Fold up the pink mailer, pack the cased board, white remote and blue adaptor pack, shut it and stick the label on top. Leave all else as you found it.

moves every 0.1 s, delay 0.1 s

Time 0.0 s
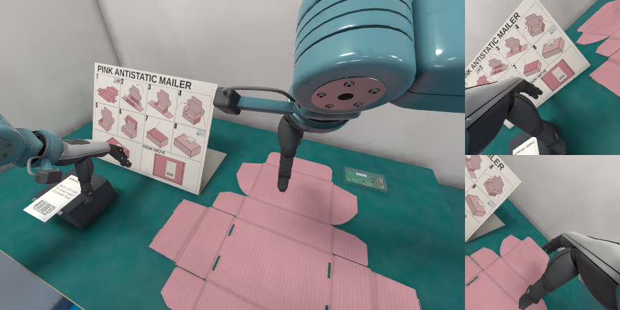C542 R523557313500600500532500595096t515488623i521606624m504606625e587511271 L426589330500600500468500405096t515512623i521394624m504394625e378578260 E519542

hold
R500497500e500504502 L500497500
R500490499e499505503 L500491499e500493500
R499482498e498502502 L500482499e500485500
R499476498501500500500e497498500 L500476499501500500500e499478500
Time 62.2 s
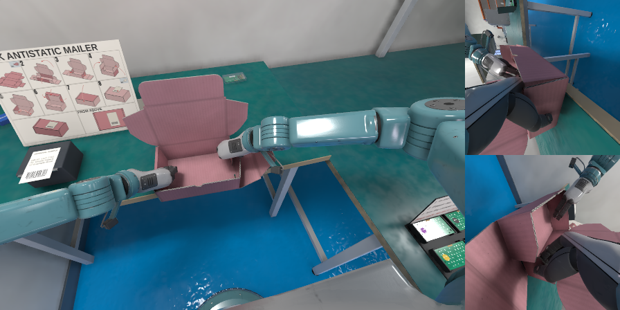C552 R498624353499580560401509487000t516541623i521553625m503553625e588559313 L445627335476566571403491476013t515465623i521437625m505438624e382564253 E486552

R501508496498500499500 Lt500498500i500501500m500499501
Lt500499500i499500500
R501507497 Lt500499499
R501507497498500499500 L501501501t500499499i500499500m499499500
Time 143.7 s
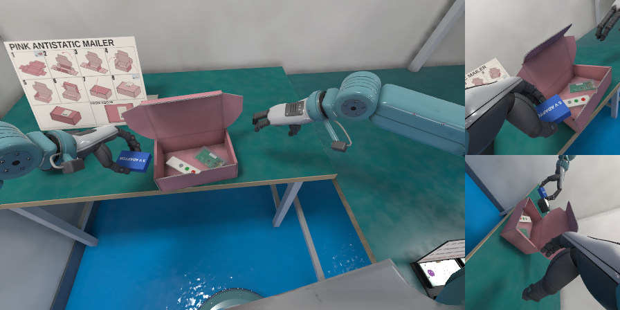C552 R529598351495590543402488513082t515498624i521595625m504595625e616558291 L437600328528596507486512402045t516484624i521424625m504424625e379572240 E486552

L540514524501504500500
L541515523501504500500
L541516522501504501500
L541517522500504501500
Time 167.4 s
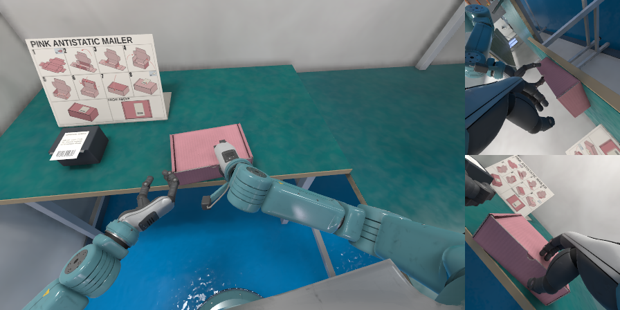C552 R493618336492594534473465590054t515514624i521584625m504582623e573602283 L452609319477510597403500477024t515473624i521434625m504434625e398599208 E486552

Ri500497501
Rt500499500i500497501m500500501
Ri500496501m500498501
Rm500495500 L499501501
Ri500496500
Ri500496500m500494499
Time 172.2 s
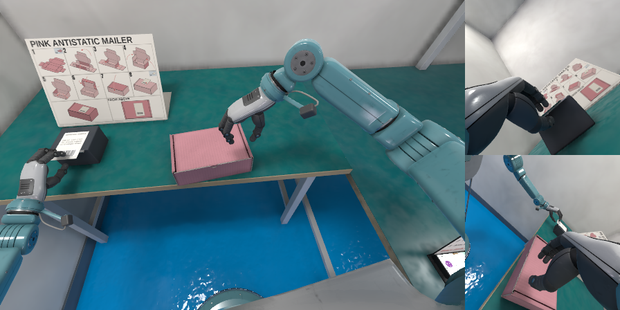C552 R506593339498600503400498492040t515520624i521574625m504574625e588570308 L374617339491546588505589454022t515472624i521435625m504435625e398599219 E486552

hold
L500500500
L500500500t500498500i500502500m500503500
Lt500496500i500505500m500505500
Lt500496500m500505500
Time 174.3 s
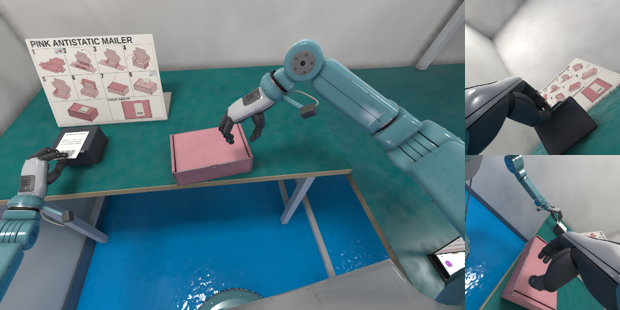C552 R506593339498600503400498492040t515520624i521574625m504574625e588570308 L373616341490546588505589454000t515459624i521448626m504447625e397598221 E486552

L500479498
L500470496m501504498
L500464495
L501462494
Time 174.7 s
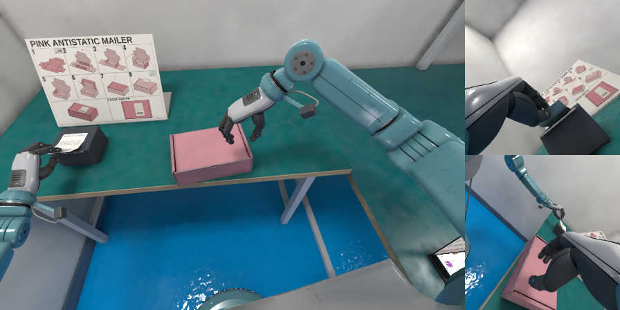C552 R506593339498600503400498492040t515520624i521574625m504574625e588570308 L373608340490547588505588453000t515458623i521448625m504447625e395597218 E486552

L501462492
L501470492
L501485495
hold
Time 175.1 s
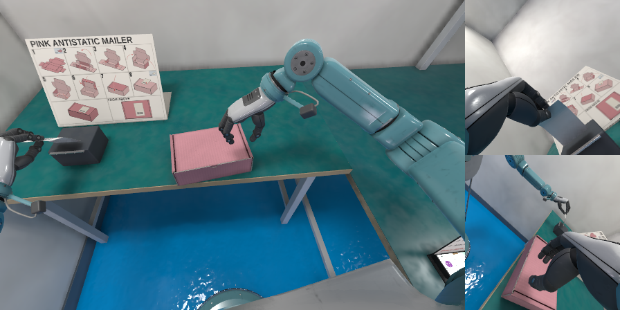C552 R506593339498600503400498492040t515520624i521574625m504574625e588570308 L374593337490547588505588453000t515458623i521448625m504447625e391593213 E486552

hold
L499500500
hold
hold
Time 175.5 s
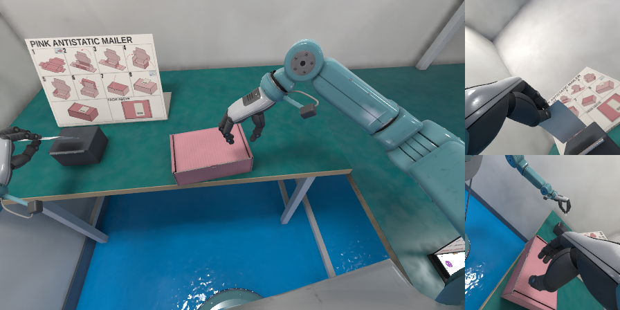C552 R506593339498600503400498492040t515520624i521574625m504574625e588570308 L374592336490547588505588453000t515458623i521448625m505447625e391593213 E486552

hold
Lt501489496i499510496e496497500
hold
Le495495499
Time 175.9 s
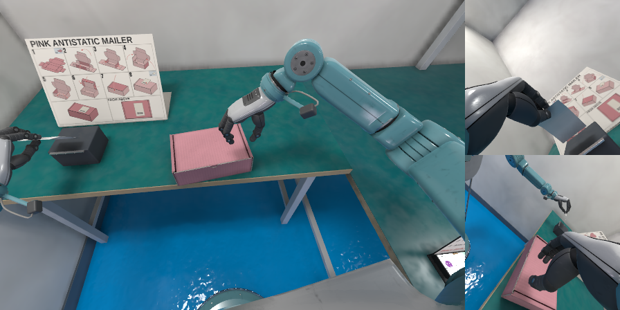C552 R506593339498600503400498492040t515520624i521574625m504574625e588570308 L374592336490547588505588454000t515458623i521448625m505447625e391593213 E486552

hold
Le495495499
Le494494499
Le493492499
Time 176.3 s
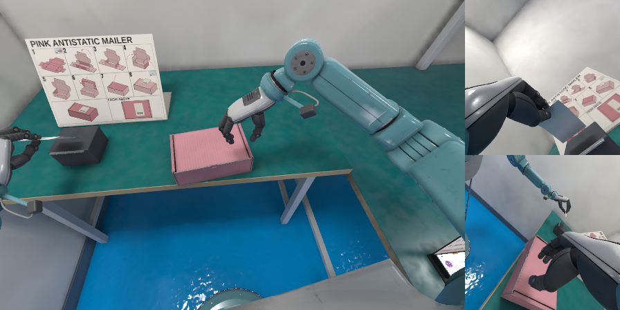C552 R506593339498600503400498492040t515520624i521574625m504574625e588570308 L374592336490547588505588454000t515458623i521448625m505447625e389591212 E486552

Le492491499
Le490490500
Le488487500
Le486484501
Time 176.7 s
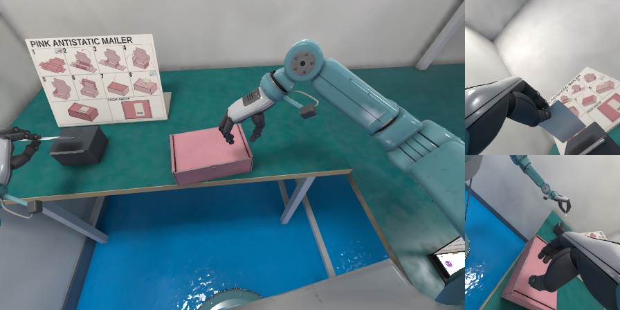C552 R506593339498600503400498492040t515520624i521574625m504574625e588570308 L374592336490547588505588454000t515458623i521448625m505447625e385587212 E486552

L500499500e485480502
Le484477503
L500500500e484476504
Le485476506
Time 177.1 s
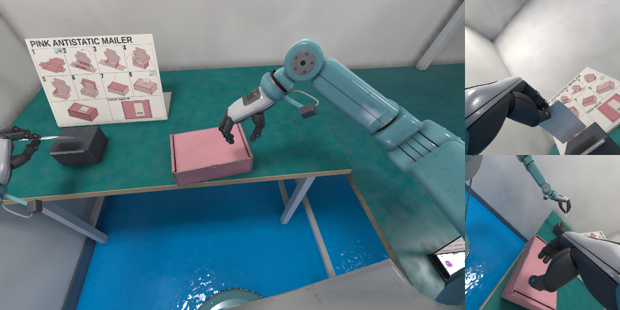C552 R506593339498600503400498492040t515520624i521574625m504574625e588570308 L374592337490547588505588454000t515458623i521448625m505447625e379580213 E486552

Le487477507
Le488478507
R501501503 L504500500e491481507
R503505519 L521496499499498500500e496492503
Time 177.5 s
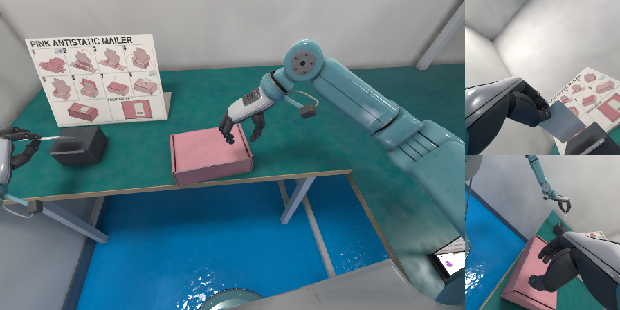C552 R506593339498600503400498492040t515520624i521574625m504574625e588570308 L374592336490547588505589454000t515458623i521448625m505447625e374570215 E486552

R504510536 L541493498500497500500e502503501
R500512545 L553494495500496500500e505511502
R494509547 L554493493500496500500
R483504543 L553496491499497500500
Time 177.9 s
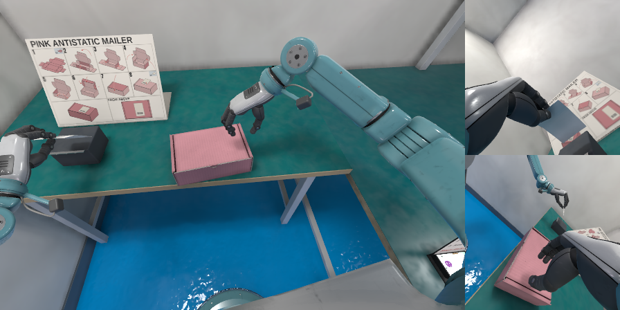C552 R507596352497600503400498492040t515520624i521574625m504574625e583569311 L388590336487546588507589454000t515458623i521448625m505447625e374570216 E486552

R473500536 L553497491500497500500
R465500520 L554500493500497500500
R463503506501501500500 L554501495
R475502500 L554502499500499500500
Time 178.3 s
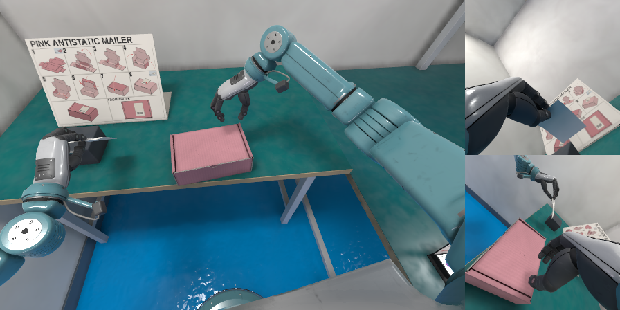C552 R497597366497600502400498492040t515520624i521574625m504574625e566564317 L410589332483547586510588454000t515458623i521448625m505447625e379579220 E486552

L554503502500499500500
L554504506500499501500
L553505508500499501500
L552506510501499500500
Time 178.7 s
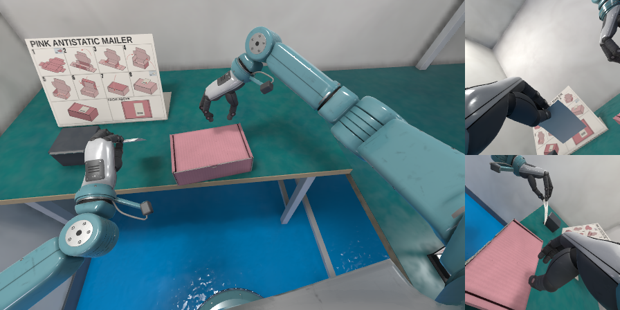C552 R490598366497600503400498493040t515520624i521574625m504574625e561564317 L433590333481547586510588454000t515458623i521448625m505447625e391592228 E486552

L552506512e542521527
L552507514500500500500e543516527
L551507515e545512526
L551507516e546509524
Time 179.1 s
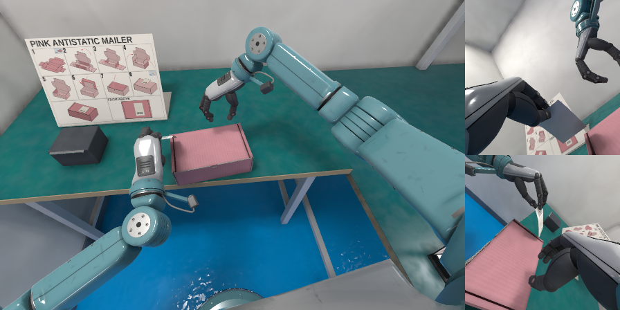C552 R490598366497600503400498493040t515520624i521574625m504574625e562564317 L454593338480547586511588455000t515458623i521448625m505447625e409602239 E486552

L550507517500500500500e543503527
L549507519e543498527
L546506518e542496523
L530504511e528497513
